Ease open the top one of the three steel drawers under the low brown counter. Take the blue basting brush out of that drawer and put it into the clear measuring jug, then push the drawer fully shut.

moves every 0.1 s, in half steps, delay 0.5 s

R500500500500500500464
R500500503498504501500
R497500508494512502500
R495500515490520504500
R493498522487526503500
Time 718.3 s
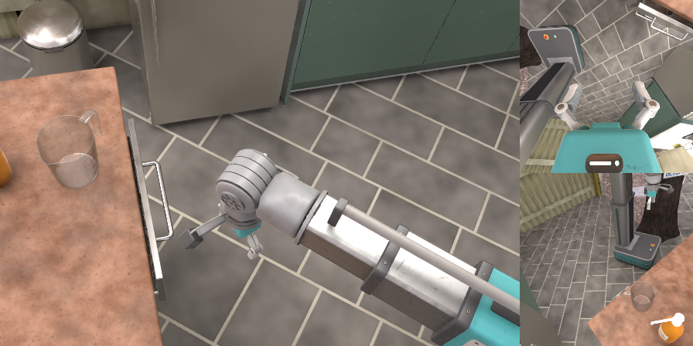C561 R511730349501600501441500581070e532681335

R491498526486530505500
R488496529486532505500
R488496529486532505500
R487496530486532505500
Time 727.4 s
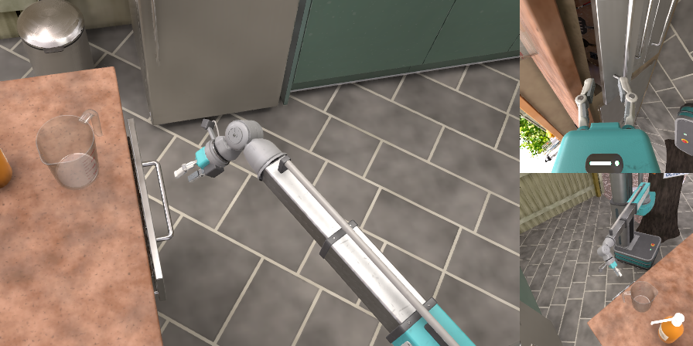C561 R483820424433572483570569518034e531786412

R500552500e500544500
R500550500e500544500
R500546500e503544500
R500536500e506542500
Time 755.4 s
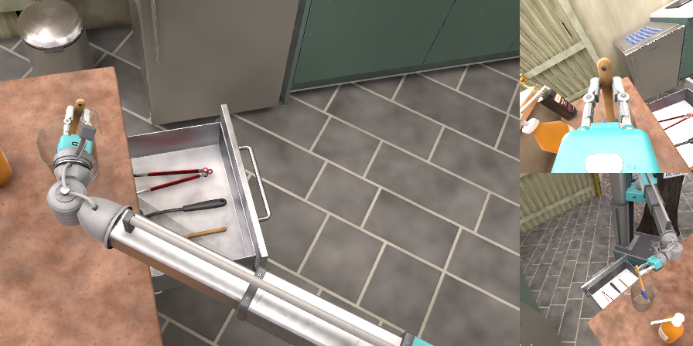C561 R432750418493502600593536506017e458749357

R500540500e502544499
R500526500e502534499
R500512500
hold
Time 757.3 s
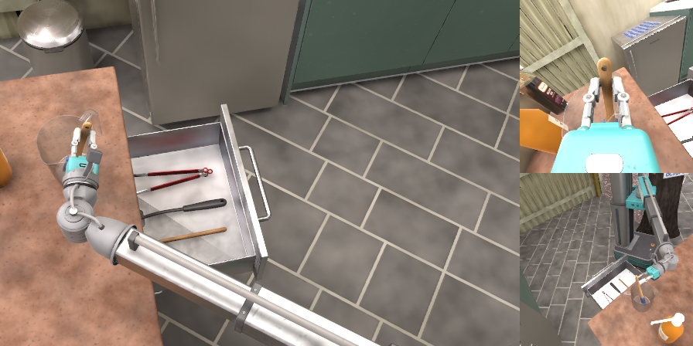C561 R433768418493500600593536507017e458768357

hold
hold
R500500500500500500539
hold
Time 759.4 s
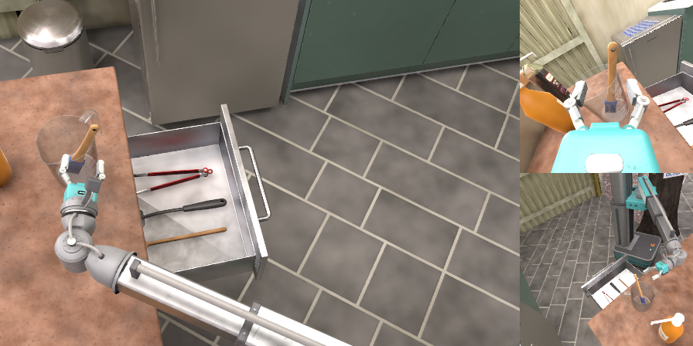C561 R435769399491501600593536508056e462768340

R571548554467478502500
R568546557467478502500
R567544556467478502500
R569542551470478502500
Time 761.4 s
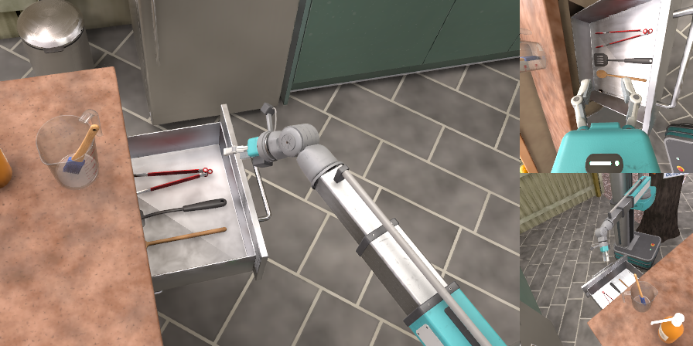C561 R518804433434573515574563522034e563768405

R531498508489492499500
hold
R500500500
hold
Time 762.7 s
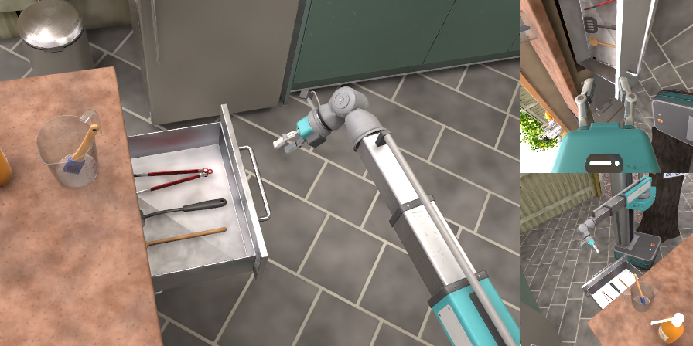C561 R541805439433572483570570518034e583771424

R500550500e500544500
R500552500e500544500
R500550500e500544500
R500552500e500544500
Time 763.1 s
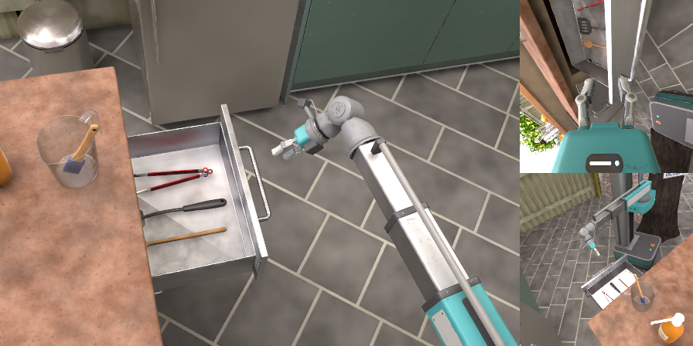C561 R541815439434573483571568518034e583781424

R500552500e500544500
R500552500e499544498
R500552500e499544498
R500550500e500544500
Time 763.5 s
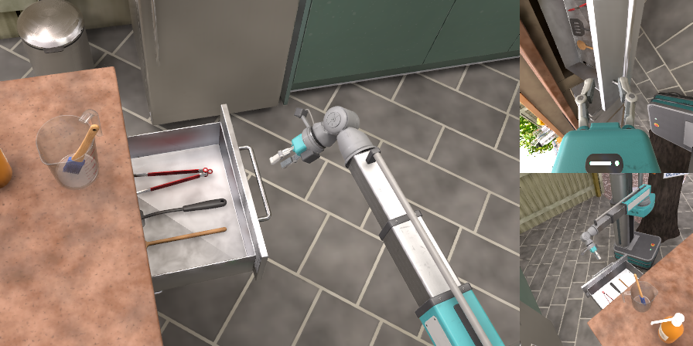C561 R541825439434573483571568518034e583791424

R500542500e503544500
R500532500e506536500
R500516500
hold
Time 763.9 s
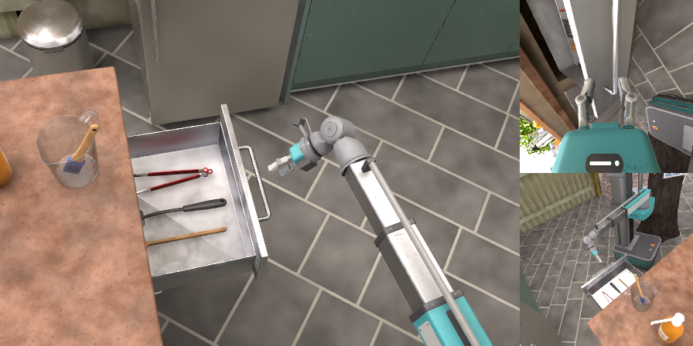C561 R541837439434573483571568518034e583801424

hold
hold
R482504495502500496500
R464510489502500493500
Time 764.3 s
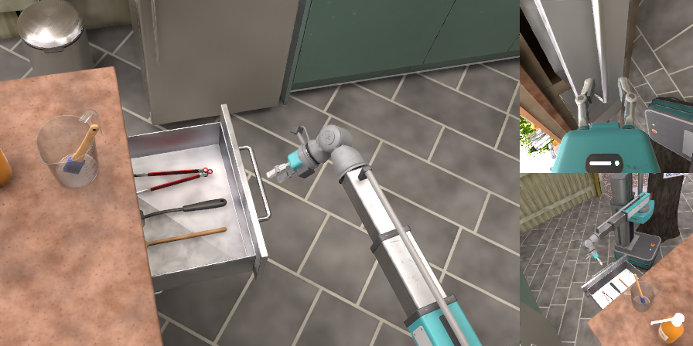C561 R541843439433572483570570518034e583808424

R465514491504500489500
R478516496504500486500
R483516496504500486500
R487514498504500486500
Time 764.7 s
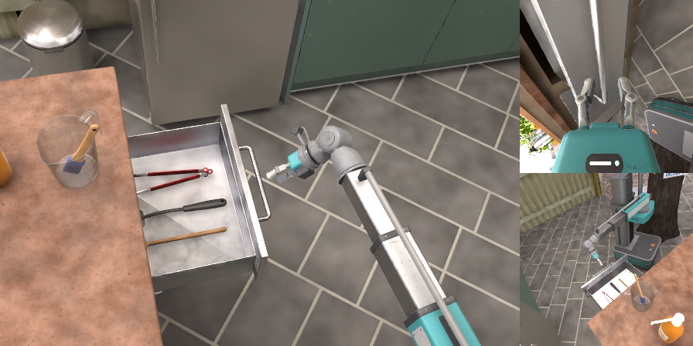C561 R540843439433573483570569518034e582808424

R490514498504500486500
R490514498505500485500
R492512497504500486500
R495510497502500487500
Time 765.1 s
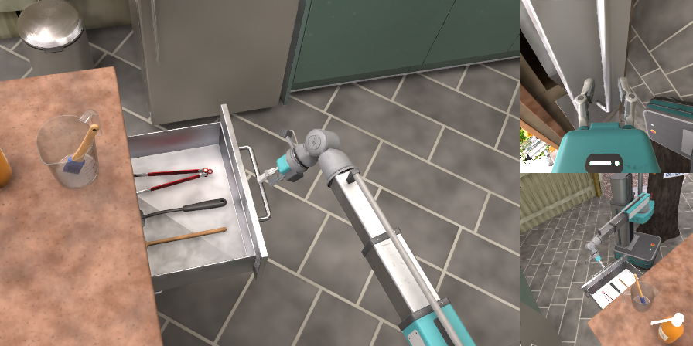C561 R534846437439578484576562520034e573808422

R496506498
hold
hold
R500500500500500500466
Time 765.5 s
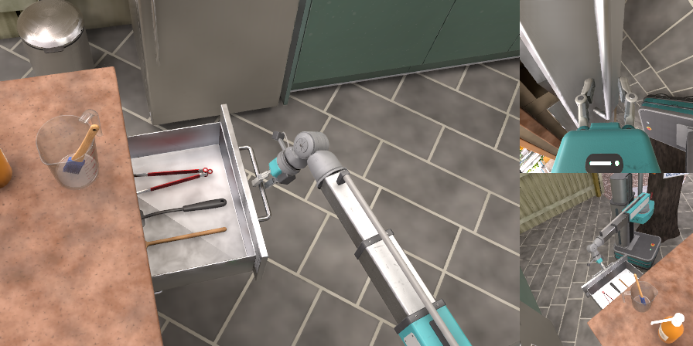C561 R532850437449585487582553521034e568808420

hold
hold
hold
hold
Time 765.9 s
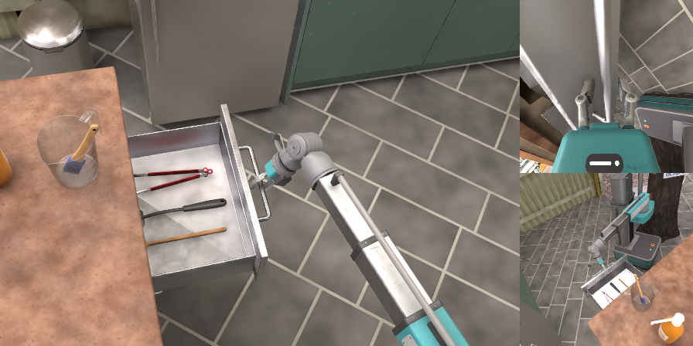C561 R531851436452587488584550522034e566808420

hold
hold
hold
hold
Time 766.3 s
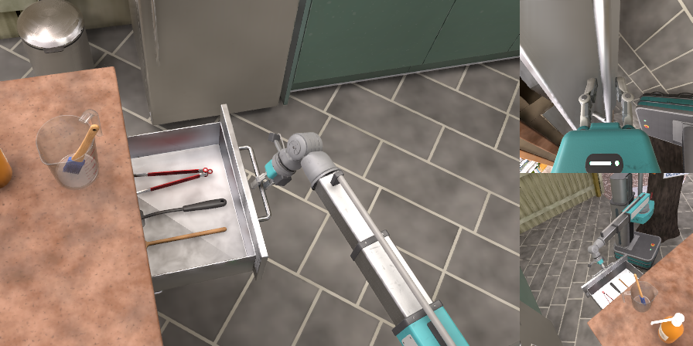C561 R532851436452587488584550522018e566808420

hold
R492500497
R482500495
R468498491
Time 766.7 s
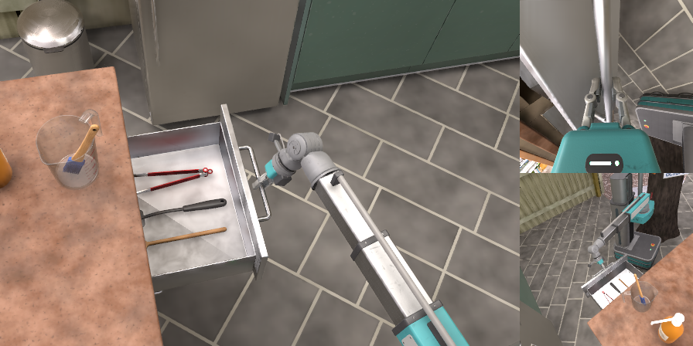C561 R532851436452587488584550522013e566808420

R458498489
R447498485
R437498483
R430498481
R428498481
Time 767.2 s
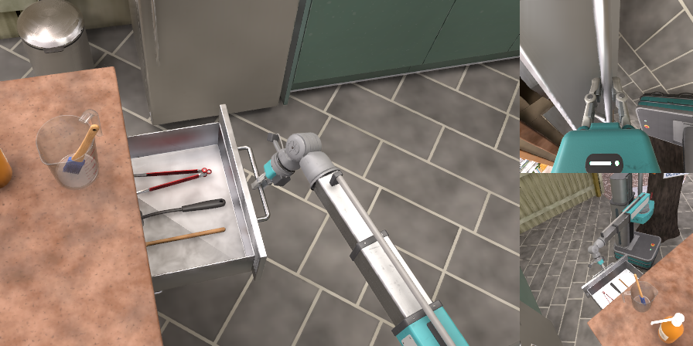C561 R529851436452587488584550522013e563808420

R423498479
R423498479
R426498479
R426498479
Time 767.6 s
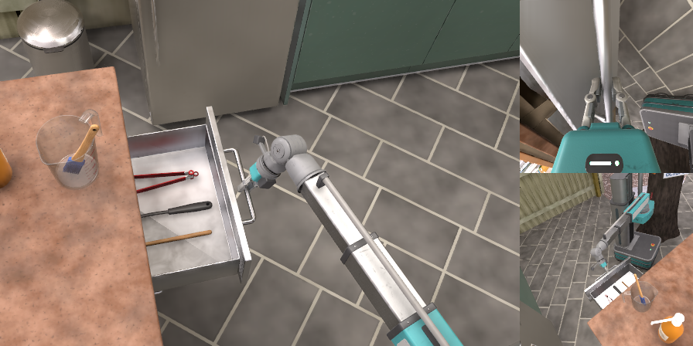C561 R518851433452587488584550522013e552808417

R423498479
R423498479
R426498479
R426498479
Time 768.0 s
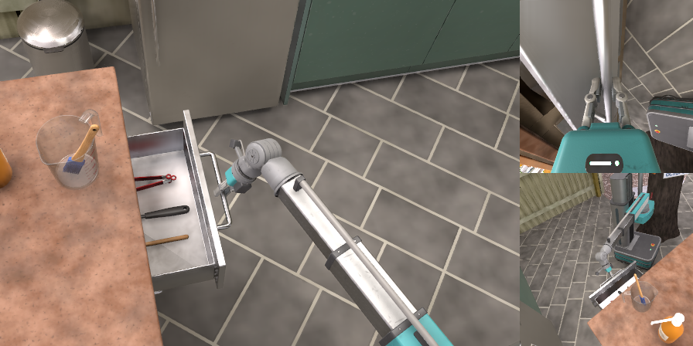C561 R502851429452587488584550521013e538808414

R425498478
R426498479
R435498480498500501500
R442498482
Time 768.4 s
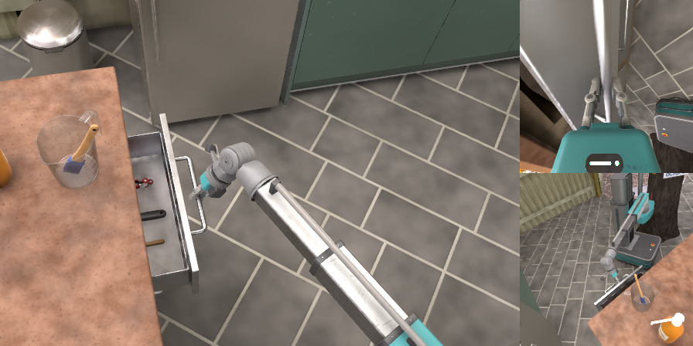C561 R486851425452587488584550521013e524808411

R453498485
R463498488
R474498491
R481498493
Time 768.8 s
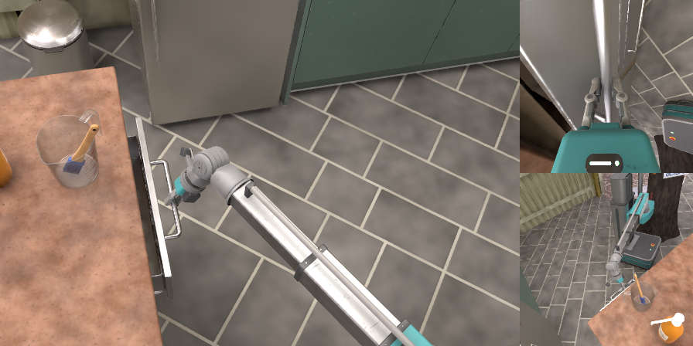C561 R471851421452587488584550521013e510808408

R489498494
R493498495
R496498495
R496498495
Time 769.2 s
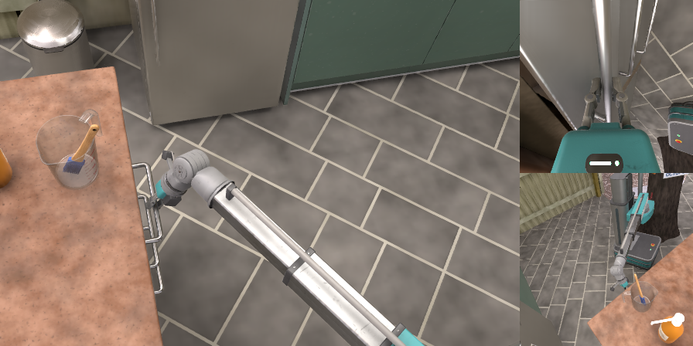C561 R462851419452587488584550521013e502808407

R496498495
R496498495
R496498495
R496498495
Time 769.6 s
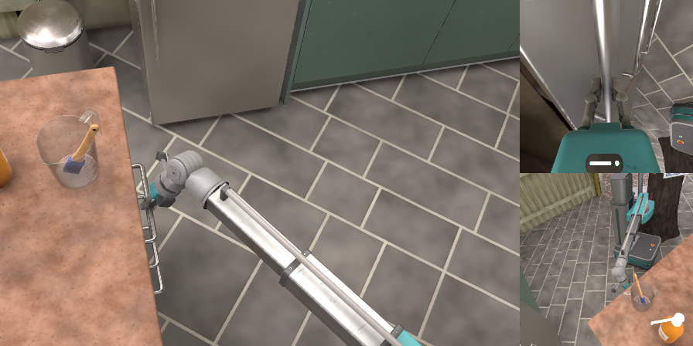C561 R459851418452587488584550521013e500808406

R493498495
R490498495
hold
hold
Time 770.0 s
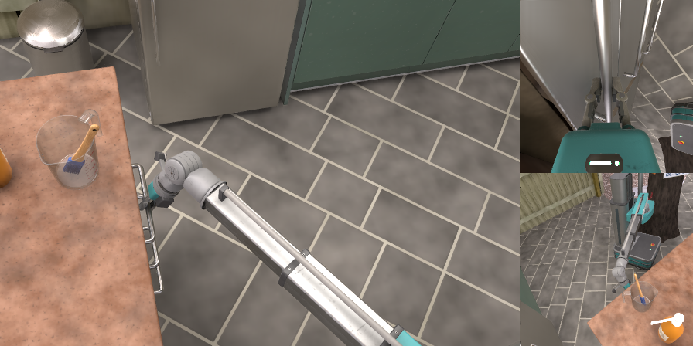C561 R458851418452587488584550521013e499808406

R493498495498500501518
hold
R497498497
R504498502500500503500
R507492502498500507500
R508488501498500513500
R511484504496500517500
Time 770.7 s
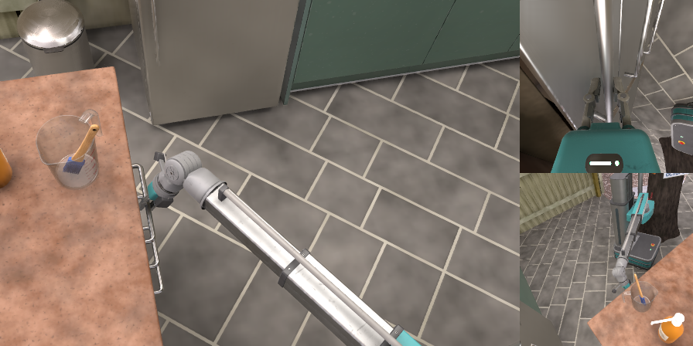C561 R458850417451586488584550521022e499808406

R513480502495500518500
R520478504496500520500
R529476506496500520519
R547478512496500517500
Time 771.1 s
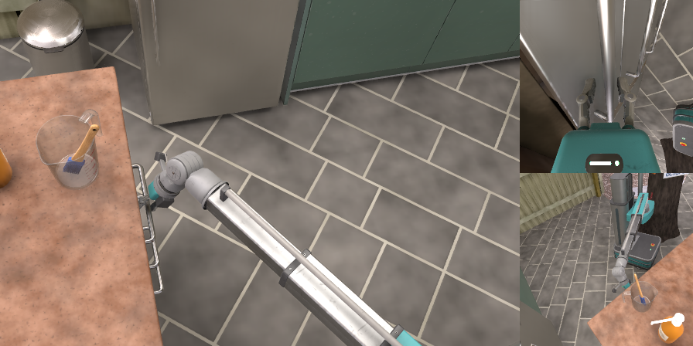C561 R459849418446583487580556521031e502808406

R561484515496500514500
R554488514497500508500
R536494508498500504500
R518498505
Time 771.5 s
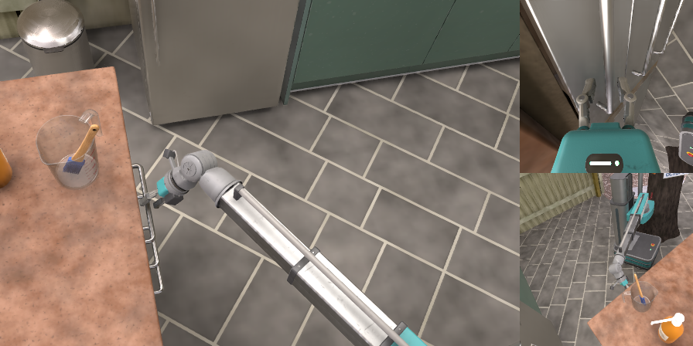C561 R464844419434573484571568518035e511808408

hold
hold
hold
hold
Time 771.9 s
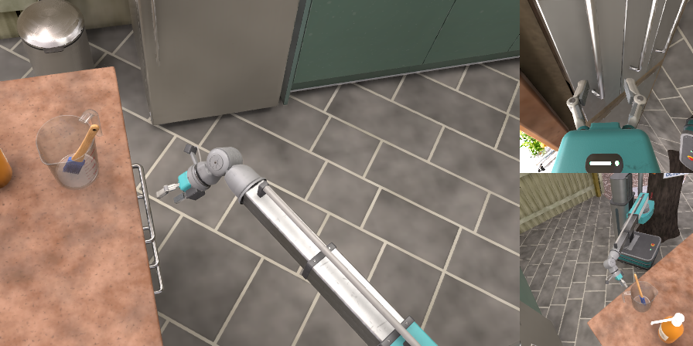C561 R475842421430569483567572517050e524808410

hold
hold
hold
hold
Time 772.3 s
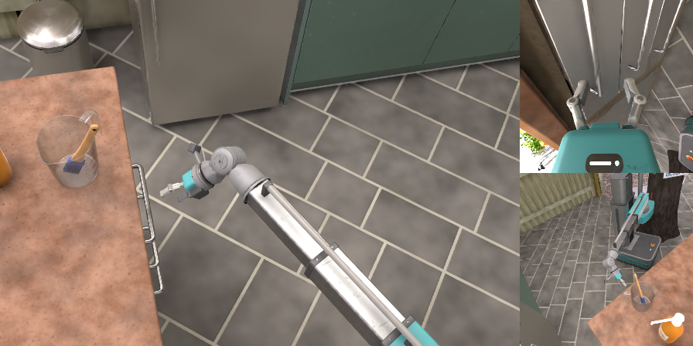C561 R475842421430569483567572517050e524808411

hold
hold
hold
hold
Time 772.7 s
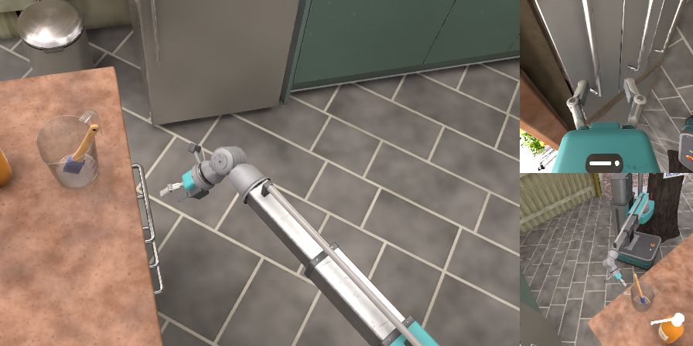C561 R475842421430569483567572517050e524808411

hold
hold
hold
hold
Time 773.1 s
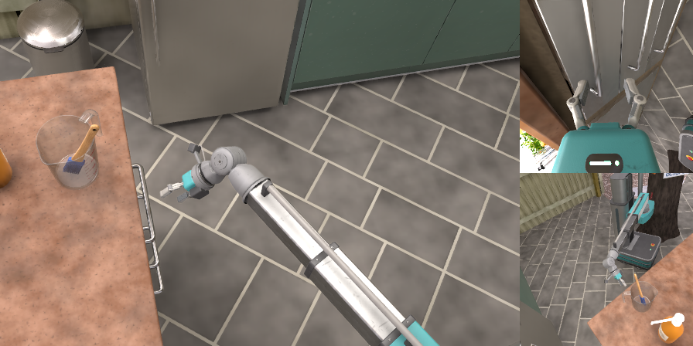C561 R475842421430569483567572517050e524808411

done
